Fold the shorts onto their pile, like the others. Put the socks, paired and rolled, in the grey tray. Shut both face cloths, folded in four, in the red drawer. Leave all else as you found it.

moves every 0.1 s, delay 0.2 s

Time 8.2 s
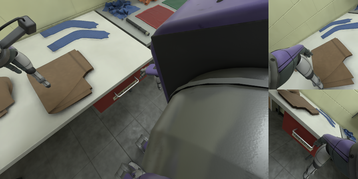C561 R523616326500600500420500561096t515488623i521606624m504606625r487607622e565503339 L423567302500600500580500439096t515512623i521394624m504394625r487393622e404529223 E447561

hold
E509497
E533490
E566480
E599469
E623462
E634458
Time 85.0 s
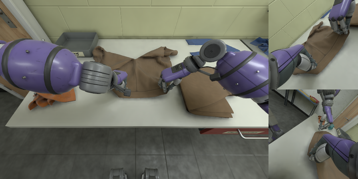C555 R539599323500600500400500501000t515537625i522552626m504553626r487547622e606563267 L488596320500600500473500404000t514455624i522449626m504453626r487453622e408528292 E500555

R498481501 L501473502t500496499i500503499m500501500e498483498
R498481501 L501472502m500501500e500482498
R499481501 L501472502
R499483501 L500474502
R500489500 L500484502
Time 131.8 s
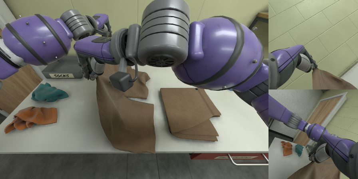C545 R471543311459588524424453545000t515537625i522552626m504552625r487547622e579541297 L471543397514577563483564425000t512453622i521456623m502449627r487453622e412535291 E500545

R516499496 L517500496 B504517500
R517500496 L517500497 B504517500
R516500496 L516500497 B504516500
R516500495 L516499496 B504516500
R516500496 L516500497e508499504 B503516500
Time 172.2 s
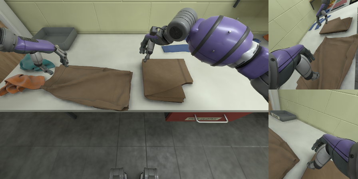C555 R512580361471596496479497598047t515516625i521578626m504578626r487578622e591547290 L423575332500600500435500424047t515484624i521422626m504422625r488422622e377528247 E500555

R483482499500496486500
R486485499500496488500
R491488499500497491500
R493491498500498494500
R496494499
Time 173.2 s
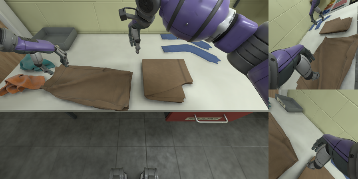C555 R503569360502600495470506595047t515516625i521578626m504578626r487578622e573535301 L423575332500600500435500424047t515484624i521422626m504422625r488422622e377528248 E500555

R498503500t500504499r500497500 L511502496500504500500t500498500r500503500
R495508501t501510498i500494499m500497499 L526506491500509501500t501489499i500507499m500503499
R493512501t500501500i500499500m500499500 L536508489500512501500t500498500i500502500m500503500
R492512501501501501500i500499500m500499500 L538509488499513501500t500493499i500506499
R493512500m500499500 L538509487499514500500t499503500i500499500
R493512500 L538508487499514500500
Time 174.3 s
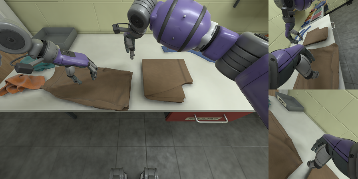C555 R496579361501600495471505596040t515519625i521574626m504575625r487575622e568540302 L454582322497600499411497454040t515481624i521426625m504426625r488425622e381532259 E500555

R493511500 L538508487499514501500
R493512500500501500500 L537508488500513501500
R493512501 L538509487500513500500
R493511501 L537509487500513500500
R492511500 L538509487499513501500e523505527
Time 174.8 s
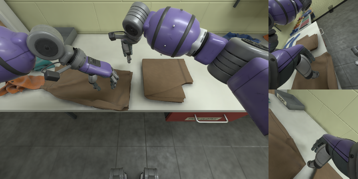C555 R493585361501600495473505596040t515519625i521574626m504575625r487575622e565543302 L474586315495600500403496477040t515481624i521426625m504426625r488425622e388534272 E500555

R494514501500501500500 L529511491500510501500e520504521
R496518501 L519515495500506500500
R498519501 L511519496500503499500
R498520501500501500500 L510520497500502499500
R498520501 L510520497500502500500
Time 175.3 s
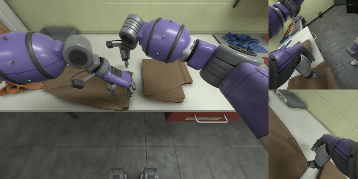C555 R490593362501600495474505596040t515519625i521574626m504575625r487575622e561547302 L489593310494600500400494494040t515481624i521426625m504426625r488425622e398539283 E500555

R498519501 L510519497500502500500
R499517500 L507517498500502500500
R499515500 L503515499
R500514500 L501514500
R500514500 L500514499
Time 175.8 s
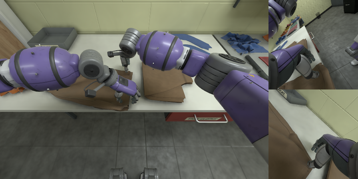C555 R489603362501600495475505597040t515519625i521574626m504575625r487575622e559552301 L493603308495600500400495498040t515481624i521426625m504426625r488425622e403545286 E500555

R500512500e500503499 L500512499
R500510500e500502500 L500509500
R500508500e500502499 L500508500e501501500
R500507500 L500508501e500500500
R500505500 L500505501
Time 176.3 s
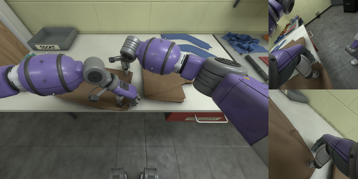C555 R489609362501600495475505597040t515519625i521574626m504575625r487575622e558554300 L494609308495600500400495498040t515481624i521426625m504426625r488425622e403548285 E500555

hold
hold
hold
L500501500
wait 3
Rt501500500 Li500499500
hold
Rt501502500i500498500m500498500r500498500 Lt500498500i500501500m500502500r500502500
Rt500505500i500494500m500495500r500495500 L499501500t500495500i500504500m500505500r500506500
R500501499500501500500r500495500 L498501500500500501500m500505500
R501501498499501500500t500505500i500494500m500495500r500495500 L498501500t500495500i500505500m500505500r500506500
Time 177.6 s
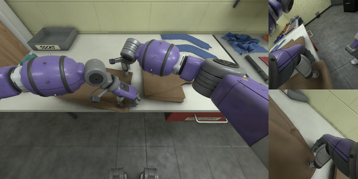C555 R489611362501600495475505597038t515520624i521573626m504574625r487574622e558555300 L494611308495600500400495498039t515480624i521426625m504427625r488426622e404548286 E500555

R501501499498500500500t500505500i500494500m500495500r500495500 L498501500500500501500t500495500i500504500m500505500r500506500
R501501499t500505500i500494500m500495500r500495500 L498501500500500502500t500495500i500505500m500505500r500506500
R500501499499500499500t500505500i500494500m500495500r500495500 L498501501t500495500i500505500m500505500r500506500
R501501498499500499500t500506500i500494500m500495500r500495500 L498501501500500502500t500494500i500505500m500505500r500506500
R501501499498500499500t500506500i500493500m500495500r500495500 L497501501t500494500i500505500m500505500r500506500
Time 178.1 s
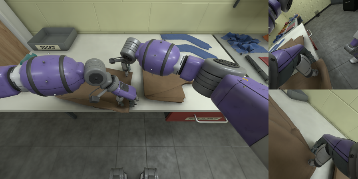C555 R489611361501600493475507597024t515525625i521564626m504566625r487566622e558555300 L493611308492600500400492498025t515474625i521434625m504435625r488436622e404548286 E500555

R501501499t500506499i500493499m500495500r500494500 L498501500500500501500t500494500i500505500m500506500r500506500
R500502499499500500500t500507499i500492499m500495500r500494500 L498501500500500502500t500493500i500505500m500506500r500506499
R500502498498500500500t500507499i500493499m500495500r500494500 L498501500t500493499i500505500m500506499r500506499
R501501498i500494500m500495500r500494500 L498501500500500501500t500492499i500506500m500506499r500506500
Rt500505500i500494499m500495500r500494500 L498501501500500501500t500492499i500506500m500506500r500505500
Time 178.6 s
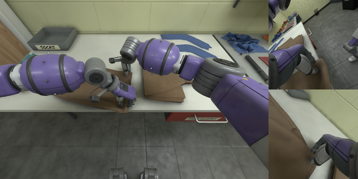C555 R489611361502599490475510596010t515532625i521556626m504558625r487557622e558555300 L491611308489599500401489498012t515468625i521440626m504443626r488445622e404547286 E500555

Rt500506500i500492498m500494500r500494500 Lt501497499i500507499r500505500
Rt500505500m500494500r500494500 Lt501498499i500508499m500507499r500505500
Rt500502499i500497499m500493499 Li500507498m500508498
Rt500510497i499494498m500496498 Li500506498
Rt502527490i498486494m501493495 Lt502484495i499507497m501505497
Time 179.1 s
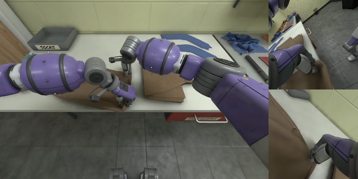C555 R489611360502599489475511596004t516533626i522551626m504553627r487548622e558555300 L491611309488599500401488498004t514467625i521448626m503448627r487452622e404547286 E500555

Rt504540481i497478489m501490493 Lt504468488i498514494m502509495
R500500500t505545477i497475487m501488493 L500499500t506457478i498521489m502512492
R501495500t505545476 L500494500m501513492
R501490500t505543477 L500489500t507459478i500523488m501514492
R501487500 L501487500t507459478
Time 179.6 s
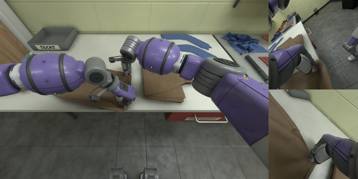C555 R489610360502599489475511596000t515535625i521550626m502550625r487547622e558555300 L491610309488599500401488498000t513464625i519450625m503450626r487453622e404547286 E500555

R501485501501500500500 L501486500500499499500i498524488
R502484501503500500500 L501484501500498497500
R503483501505500501500 L502482502500498495500
R503482501505500502500 L503482502500498494500m501514492
R503482501505500502500 L502482501500498494500t506459477
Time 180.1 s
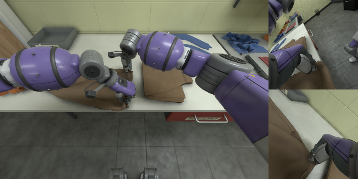C555 R490603360502600492475509596000t515536625i521550626m502549625r487547622e560552301 L491603309491600500401491496000t514463625i521450625m504450626r487453622e403544286 E500555

R503482501505500501500 L501483501500497495500
R502486501504500501500e507492501 L501486501500498496500
R501492501
hold
R500500500500500500500
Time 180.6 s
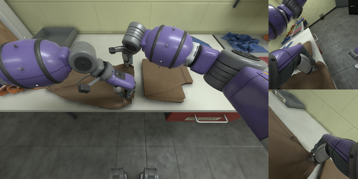C555 R491594361499600500475500597000t515536625i521550626m502549625r487547622e565549301 L493594310500600500400500493000t514463624i521450625m504450626r487453622e400542284 E500555

hold
hold
L501500499
R501501499
L501500499
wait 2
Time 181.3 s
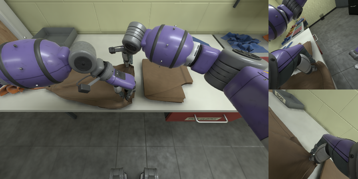C555 R491594361499600500475500597000t515536625i521550626m502549625r487547622e565549301 L493595309500600500400500493000t514463624i521450625m504450626r487453622e400542284 E500555

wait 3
R506491503 L505491502500499500500
R511483506 L510483505e506490509
R514479508 L513480507500498500500
R513481507 L512481506
R512480507 L511480507500498500500r500500499
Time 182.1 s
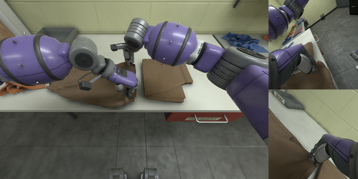C555 R494591362499600500475500597000t515536625i521550626m502549625r487547622e567547301 L495591310500600500400500492000t514463624i521450625m504450626r487453622e401540286 E500555

R512480507 L512480507
R513480508 L512480506500499500500
R514480508 L512480506500499500500
R513480507 L512480507500498500500
R513482507 L513481507
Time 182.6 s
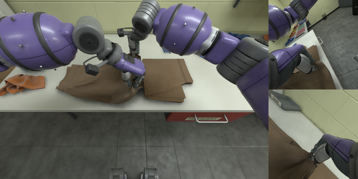C555 R501580365499600500475500597000t515536625i521550626m502549625r487547622e571542301 L501580314500600500401500489000t514463624i521450625m504450626r487452622e407535291 E500555

R517489508e509491498 L516489507500498500500e514491510
R522496509500501500500 L521496508
R525500510500502500500 L524500509501498500500
R524500510 L523501509501498500500
R524500510500501500500 L523500509500498499500
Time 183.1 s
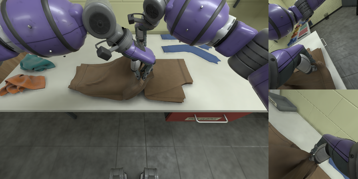C555 R510573370500600500476500597000t515536625i521550626m502549625r487547622e575538300 L510573318500600499401500486000t514463624i521450625m504450626r487452622e415531297 E500555

R524500510501502500500 L524500509500498499500
R524500510 L524500509500498500500
R524500510500501500500 L523501509501498500500
R523500509500501500500 L523501508501498500500e522496507
R523501509500502500500 L523501508500498500500
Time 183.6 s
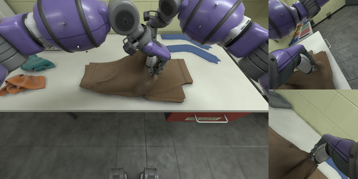C555 R523573375499600501479499598000t515536625i521550626m502549625r487547622e581538298 L523573323500600499401500483000t514463624i521450625m504450626r487452622e427531302 E500555

R522505507 L522505506
R520510505500501500500 L520511504
R519513504e510502495 L519514503
R519512504501501500500 L518514503
R520512504 L519514503
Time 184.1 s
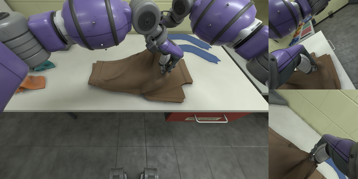C555 R534576378499600500481500598000t515536625i521550626m502549625r487547622e585539296 L534575327500600499402500481000t514463624i521450625m504450626r487452622e439532305 E500555

R519512504500501500500 L519513503
R519513504500501500500 L519514503
R519513504 L518513503e518503500
R520513504500501500500 L519514503
R518512503500501500500 L518513502
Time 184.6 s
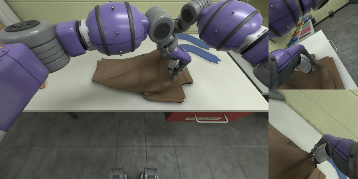C555 R544582380499600500482500598000t515536625i521550626m502549625r487547622e589541293 L544582328500600499402500481000t514463624i521450625m504450626r487452622e449535306 E500555

R512508502 L511509501
hold
hold
hold
hold
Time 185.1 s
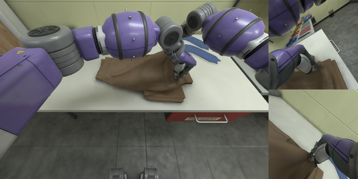C555 R552587382499600500483500599000t515536625i521550626m502549625r487547622e591543291 L551587330500600499402500481000t514463624i521450625m504450626r487452622e456537306 E500555

hold
R500503496 L500504495
R500507492500499500500 L501507491500501500500
R500508490500498500500 L501509489
R500508489 L501509488500502500500
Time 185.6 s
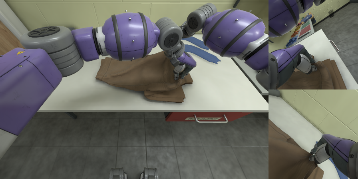C555 R552588380499600500483500599000t515536625i521550626m502549625r487547622e592543291 L551588328500600500402500481000t514463624i521450625m504450626r487451622e456538305 E500555

R500508489500498500500 L501508488
R500509490 L501508488500502500500
R501510494 L502511493
R501513499 L503514497500501500500
R501515501 L503515500500502500500
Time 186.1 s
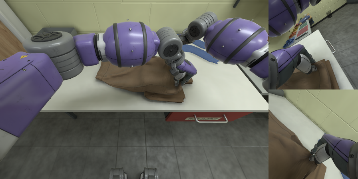C555 R552593375499600500481500598000t515536625i521550626m502549625r487547622e596546287 L552592323500600500401500484000t514463624i521450625m504450626r487451622e455540305 E500555

R501515502 L503515500
R501514502 L503514500500501500500
R501514501 L502514500500501500500
R501509501 L501510500500501500500
hold
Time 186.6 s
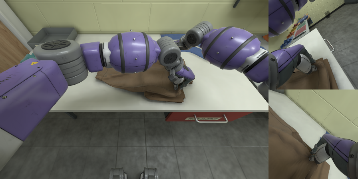C555 R553600376499600500480500598000t515536625i521550626m502549625r487547622e595549286 L553600323500600500401500486000t514463624i521450625m504450626r487451622e457545304 E500555

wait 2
Rt505541478i497476487r500501500 Lt506461479i497522488m501513492r500501500
Rt503526488i498488494m502498497r499508500 L500501499500500500500t504475489i499509496m501504496r500494500
Rt500502497i500509500m502512500r500513501 Lt502499498i500491500m499488500r500486500
Rt500488500i500513499m501518501r499520500 Lt501513500i499481500m499484499r500484500
Rt500485500i501518499m501519500r500516500 Lt501516501i499481500m499485499r501483499
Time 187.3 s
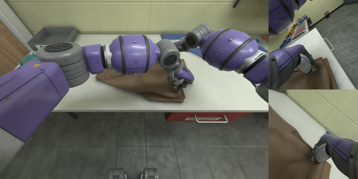C555 R553601376499600500481500598000t515537625i521551626m502550625r487549622e595550286 L553601323500600500401500487000t514463624i522450626m505449626r487450622e458546304 E500555

Rt500484501i500515499m501512500r501511499 L500501500t501516501i500486500m500489500r501490499
Rt500494500i500507500m501504500 Lt500506500i500495500m500495500r501495499
Rt500499500 Lt500501500i500500499
Ri500498501 Lt500498500i500501500
Rt500501500 Lm500501500
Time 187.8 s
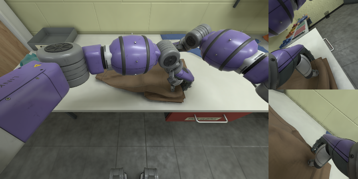C555 R553602376499600500480500598034t515522624i521571625m504571625r488570622e595550286 L553601323500600500401500487033t515478624i521429626m504430625r488429621e458546304 E500555

R500498500t500498500i500502500m500503500r500503500 L500498500t500502500i500497500m500497500r500497500
R500491500 L500491500e499493502
R500484501 L501484500e500488503
R501482501 L501481500
R500481501 L502481500
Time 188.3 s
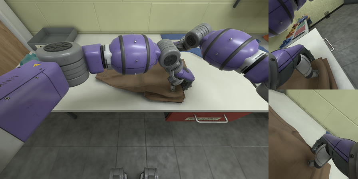C555 R553600376499600500480500598035t515522624i521571625m504572625r488573622e595549286 L554600323500600500401500487035t515478624i521428625m504428625r488427621e458545304 E500555

R500482501 L501482500
R503482501t500498500i500502500m500501500r500501500 L496483499t500502500i500498500m500499500r500499500
R511482499500499500500e508489497 L480483499500498500500
R519482498e512488494 L466484498500496500500i500499500
R522483497500499500500 L460485498500495500500
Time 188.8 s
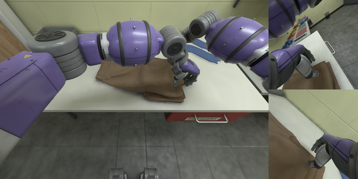C555 R554590376499600500480500598037t515521624i521573625m504573625r488574622e596545287 L553590323500600500401500487037t515479624i521427625m504427625r488426621e457539305 E500555

R523482497500499500500 L459484498500495500500e460487497
R524482496500499500500 L459485498499495500500
R524483497500499500500 L460485497499496500500
R523484497500498500500 L460485497499496501500
R523483497 L460485498500495501500
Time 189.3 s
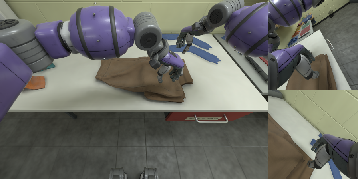C555 R565580375499600500478499598040t515520624i521574625m504574625r488574622e602540283 L533581322501600500402501479040t515481624i521426625m504426625r488426621e436534304 E500555

R523483496500499500500 L461485498500495500500
R522483497500499500500 L461485497499496500500e466490484
R523482497 L460485497499496501500e464489481
R522484497500499500500 L458487499500495501500e466491479
R518491496500498500500 L457492501500496500500e466497476
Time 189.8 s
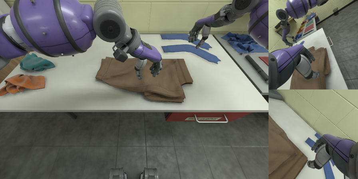C555 R578571373499600501476499597040t515520624i521574625m504574625r488574622e607536279 L512573321501600500404501471040t515481624i521426625m504426625r488426621e416530297 E500555

R515497495 L454497503499497500500e466500473
R513498495500498500500 L453500504499497500500
R513499495 L454501504500497501500
R513499495500499499500 L454501503500496501500
R513499495500498499500 L453500504500496500500
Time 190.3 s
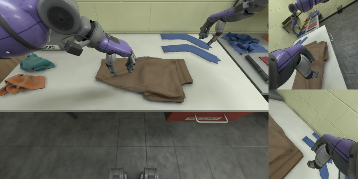C555 R587567370499600501473499596040t515520624i521574625m504574625r488574622e610534276 L488569321501600500407501464040t515481624i521426625m504426625r488426621e397528283 E500555

R513498495500498500500 L453500504500497500500
R514498495 L454500504499497500500
R514499495500499500500 L454500504499497501500e484496472
R513499495500498500500 L455500504500497501500
R513499495500498500500 L454500503500496500500
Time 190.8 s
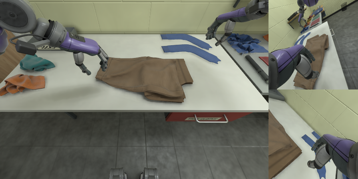C555 R594566368499600501471499596040t515520624i521574625m504574625r488574622e612534273 L463569323501600500409501458040t515481624i521426625m504426625r488426621e385529267 E500555

R513499495500498500500 L454501503500496500500
R513498495 L453501504500497501500
R511498496499499500500 L460500503500497501500
R507499498 L477500502
hold
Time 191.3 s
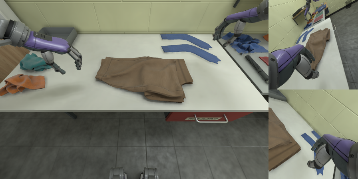C555 R601565365499600501467499595040t515520624i521574625m504574625r488574622e614534271 L438569326500600500412500452040t515481624i521426625m504426625r488425621e378528253 E500555

L500500500
hold
B502500500
B509505500
B522513499
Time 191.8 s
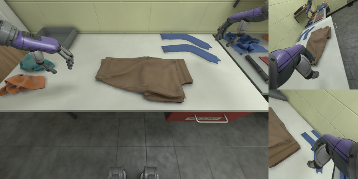C555 R603565364499600500467500594040t515520624i521574625m504574625r488574622e614533271 L432569326500600500413500451040t515481624i521426625m504426625r488425621e378528251 E500555

B535520499
L497503505499500499500 B544525499
R499502502 B549528499
B548527499
B543524499
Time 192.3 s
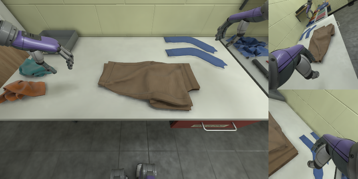C555 R603565364499600500467500594040t515520624i521574625m504574625r488574622e614533271 L432569326500600500413500451040t515481624i521426625m504426625r488425621e378528251 E500555

B533519499
L501499498 B521512499
hold
hold
hold
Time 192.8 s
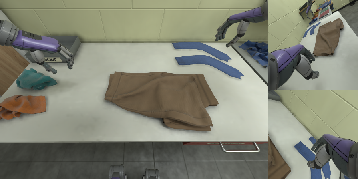C555 R603565364500600500467500594040t515520624i521574625m504574625r488574622e614533269 L432570326500600500413500451040t515481624i521426625m504426625r488425621e378528250 E500555

hold
hold
hold
hold
hold
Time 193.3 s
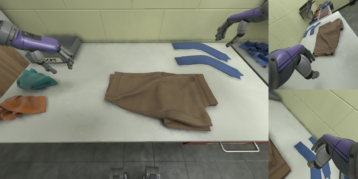C555 R603565364499600500467500594040t515520624i521574625m504574625r488574622e614533270 L432569326500600500413500451040t515481624i521426625m504426625r488425621e378528251 E500555

E500508
E500522
E500531
E500527
hold
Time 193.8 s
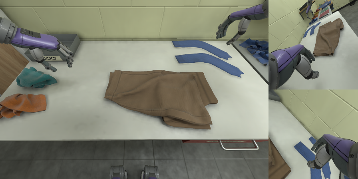C557 R603564365499600500467500594040t515520624i521574625m504574625r488574622e614533271 L432569326500600500413500451040t515481624i521426625m504426625r488425621e378528251 E500557

hold
hold
hold
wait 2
R480501491500495500500t500498500i500501500m500502500r500502500 L507504506500502500500t500502500i500498500m500498500r500497500
R459502481500489500500 L515509512500504499500t500504500i500497500m500496500r500496500
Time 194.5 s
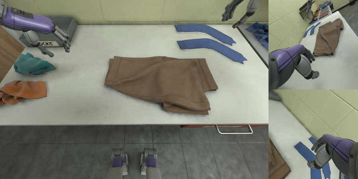C562 R603563366499600500467500594040t515520624i521574625m504574625r488574622e614532272 L432567328500600500413500451040t515481624i521426625m504426625r488425621e378526253 E500562

R451503477500487500500i500501500 L518511515500505499500t500503500i500497500
R450502477500486500500 L518511515501504499500
R451502478500487500500 L518510515501504500500
R450502477500486500500e500501500 L518510515501505500500
R451503478499487501500e499500502 L518510515500505499500
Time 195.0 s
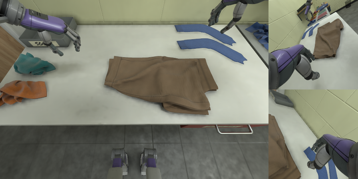C562 R584564358500600500451500587043t515518624i521575625m504576625r488576622e616533268 L439571333502600500410501456046t515484624i521423625m504422625r488422621e381528261 E500562

R450502478499487501500 L518511515500504499500
R450502477499487501500 L518511515501504499500
R450502477500486500500 L518510514501505499500
R451503478500486500500 L518510514501505500500
R451503478500487500500 L518510515501504500500
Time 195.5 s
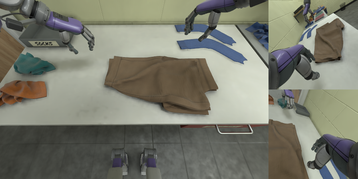C562 R558565346500600500432500573043t515518624i521575625m504576625r488576622e615534270 L449577341503600500407503464046t515484624i521423625m504422625r488422621e387532272 E500562

R452502478500488501500e487504516 L517510515500504499500
R452502478499487501500e485503518 L517510514500505499500
R451502477499486500500e482503521 L518510514501505499500
R452503478500487500500e479504522 L518511515501504500500
R451502478500487500500 L518510515501504500500
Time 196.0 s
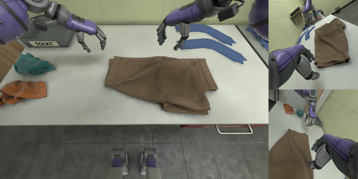C562 R531566334500600500416500554043t515518624i521575625m504576625r488576622e609537278 L459583349504600500404504473046t515484624i521423625m504422625r488422621e395536282 E500562

R452503480500487500500 L516510513501504499500
R454511489500488500500 L511514508500503499500
R454519498500488499500 L506518503500502499500e507505505
R454523503499488499500 L503519501501502499500
R455523504500489499500 L503518501
